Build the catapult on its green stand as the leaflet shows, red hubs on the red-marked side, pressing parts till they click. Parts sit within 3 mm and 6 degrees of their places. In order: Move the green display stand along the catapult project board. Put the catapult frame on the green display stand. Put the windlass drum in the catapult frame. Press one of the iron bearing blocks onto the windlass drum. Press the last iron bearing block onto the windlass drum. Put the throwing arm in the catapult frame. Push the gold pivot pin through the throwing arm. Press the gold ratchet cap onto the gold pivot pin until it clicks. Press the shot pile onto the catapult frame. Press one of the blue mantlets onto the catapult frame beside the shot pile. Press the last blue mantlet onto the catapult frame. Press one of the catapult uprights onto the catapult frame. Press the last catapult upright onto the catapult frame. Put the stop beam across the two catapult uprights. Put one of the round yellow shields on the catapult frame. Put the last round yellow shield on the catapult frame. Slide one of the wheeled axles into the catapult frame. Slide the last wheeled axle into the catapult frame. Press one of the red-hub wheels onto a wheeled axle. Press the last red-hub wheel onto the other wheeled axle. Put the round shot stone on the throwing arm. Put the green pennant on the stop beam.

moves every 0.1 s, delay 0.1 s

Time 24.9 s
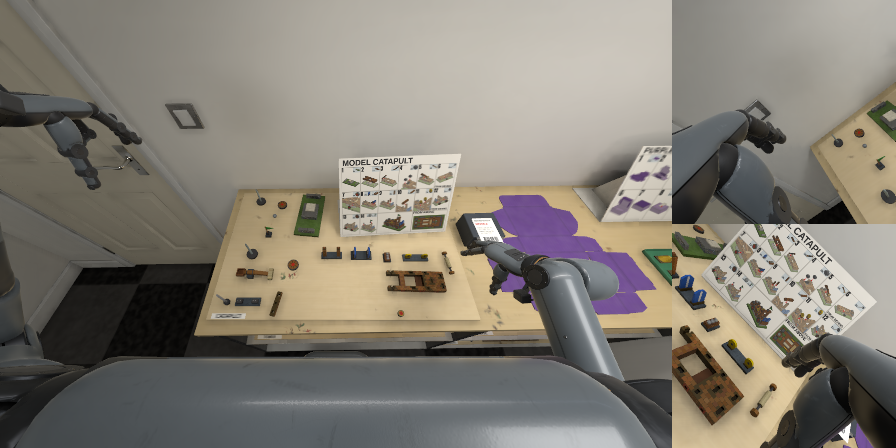C556 R595646314500600500473500596096t517487622i529606623m506607625r482607621e587602205 L394566335500600500501500400096t517513622i529394623m506393625r487460569e380587254 E500556

L508511507t500490503i500505502m500505501r500500497e495496490
L515520512t500497501i500501501m500502500r500500499e491490484
L521529517500501500500t500491502i500505501m500503500e492490485
L526535520t500482503i499511503m500507501r500500498e498498494
L528538523501501500500t500499500i500501500m500502500r500500501
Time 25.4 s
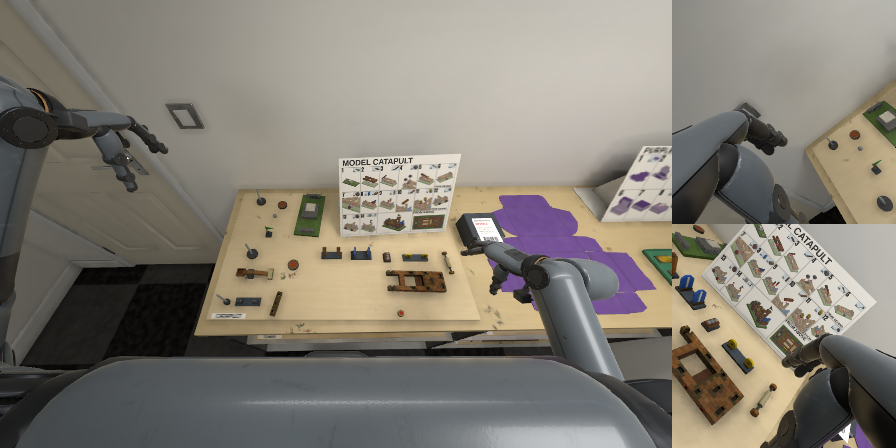C556 R596646315500600500473500596096t517487622i529606623m506607625r482607621e587602206 L401576341499600500500500400089t517505624i528401626m506397625r487460566e377583249 E500556

L529540524501502500500t500508498i501494498r500500501e509513509
L530540524e512516513
L530539523501501499500
L530539523
L530539523501501500500
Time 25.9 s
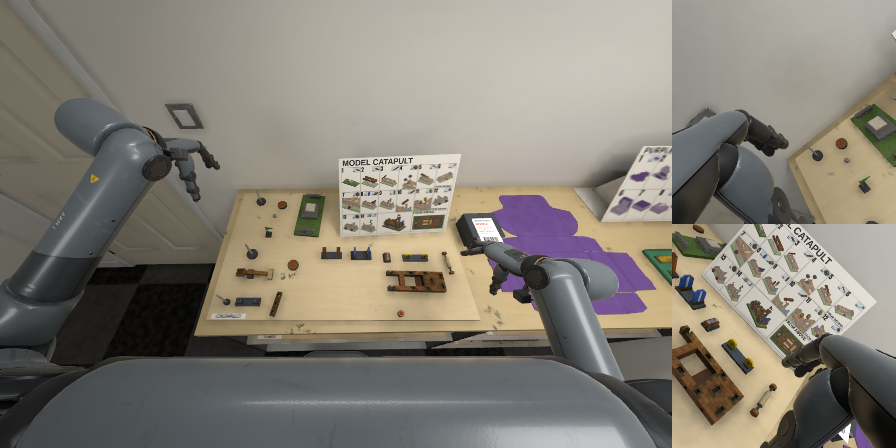C556 R595646314500600500473500596096t517487622i529606623m506607625r482607621e587602205 L416598354500600500498500400092t517509623i528402626m506398625r487460567e381589254 E500556

L529539523500502500500
L530540524
L530540524501501499500
L530539524
L530539523501502500500
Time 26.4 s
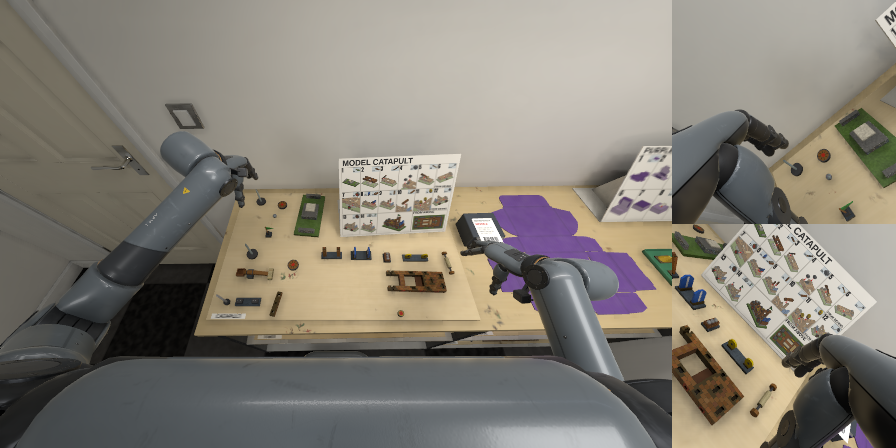C556 R595646314500600500473500596096t517487622i529606623m506607625r482607621e587602205 L432620366500600499496499400093t517509623i528402626m506398625r487460567e389595264 E500556

L530539523
L530539523501501500500
L530539524501501500500
L530539524
L530539523501502500500
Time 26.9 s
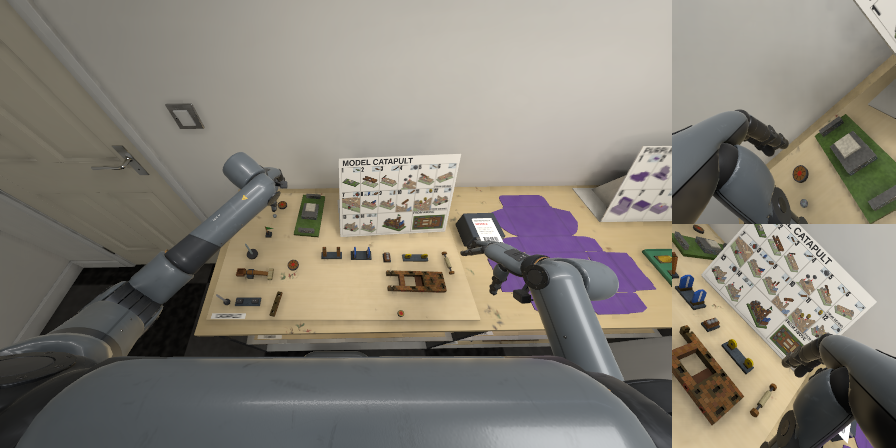C556 R595646314500600500473500596096t517487622i529606623m506607625r482607621e587602205 L447642380500600499494499400093t517509623i528402626m506398625r487460567e403602274 E500556

L530539523
L530539523501501499500
L529538522501501499500
L526535520501501500500
L522529516501501500500
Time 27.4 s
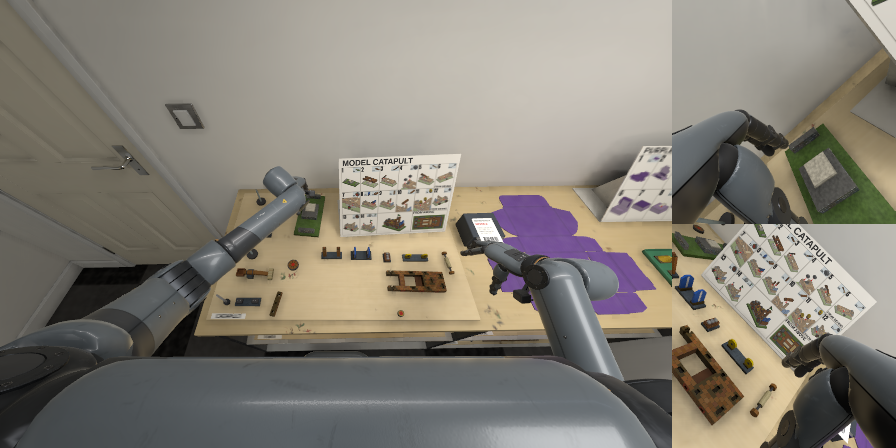C556 R595646314500600500473500596096t517487622i529606623m506607625r482607621e587602205 L463663392500600499491499400093t517509623i528402626m506398625r487460567e421603286 E500556

L515523511
L508519506
L504514502
hold
L500501500
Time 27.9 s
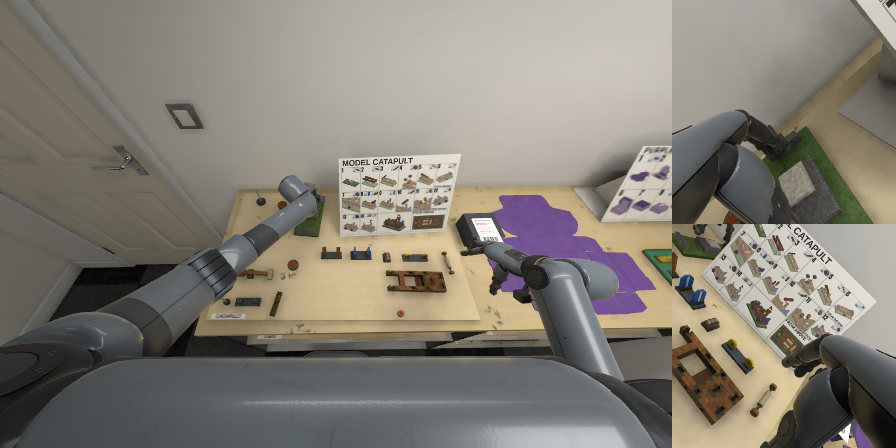C556 R595646314500600500473500596096t517487622i529606623m506607625r482607621e587602205 L468674396500600500491500400093t517509623i528402626m506398625r487460567e434602292 E500556

hold
hold
L498509499501499500500
L497517499501498499500
L498518499
L500514499
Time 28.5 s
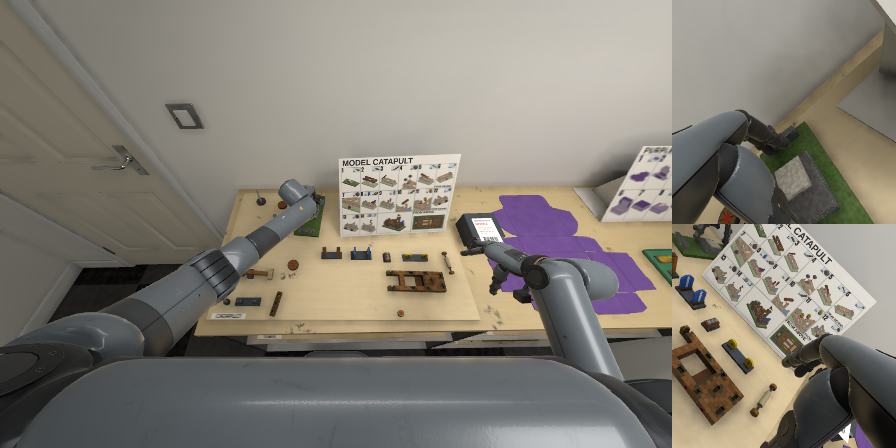C556 R595646314500600500473500596096t517487622i529606623m506607625r482607621e587602205 L467678396501600501492501400093t517509623i528402626m506398625r487460567e435602291 E500556

L500511499
L500508500
L500504500
hold
Lm500499500
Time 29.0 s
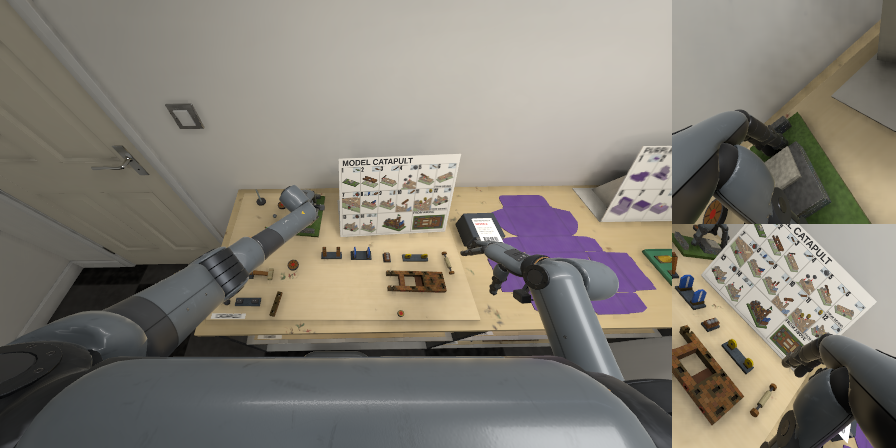C556 R595646314500600500473500596096t517487622i529606623m506607625r482607621e587602205 L467683396501600501493501400093t517509623i528402626m506398625r487460567e439602292 E500556

Lt500494501i500498499m500502500
Lt500492501i500500499m500504500
Li500500499
Lt500496500i500498498m500505500
Lt500497500i500497498m500505500
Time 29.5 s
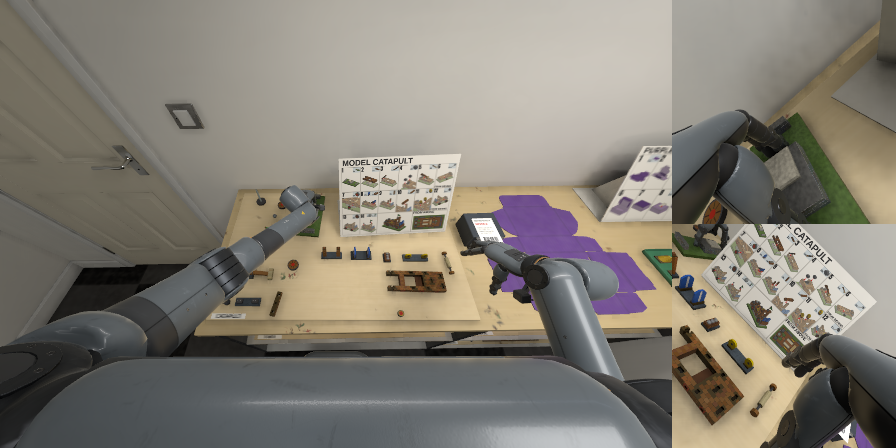C556 R595646314500600500473500596096t517487622i529606623m506607625r482607621e587602205 L467683396501600501493501400082t517501624i528405627m506401625r487460567e439602292 E500556

Lt500497500i500497498m500505500
Lt500497500i501492498m500505500
Lt500497500m500505500
Lt500497500m500505500
Lt500497500m500505500
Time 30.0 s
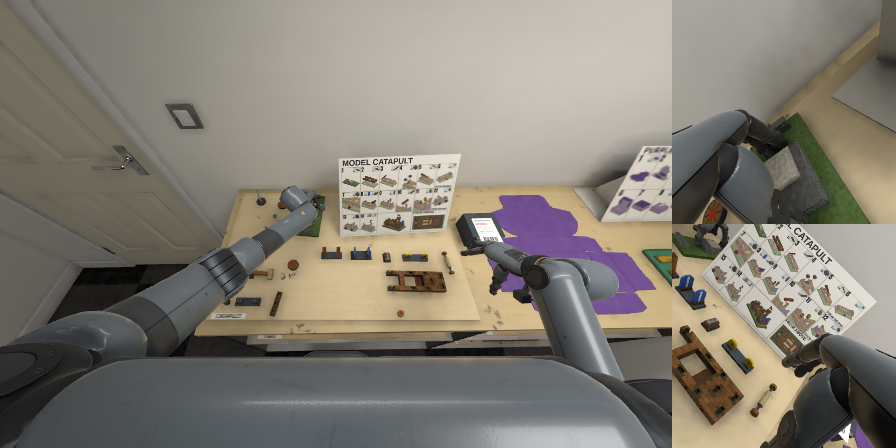C556 R595646314500600500473500596096t517487622i529606623m506607625r482607621e587602205 L467683396501600501493501400077t517497624i529399625m506408625r487460567e439602292 E500556

Lt500501500m500505500
L500498500m500505500
L500494500m500505500
L499491500t500494500i500503501m500503500
L499490500t501480500i499509503m500508499r500500497
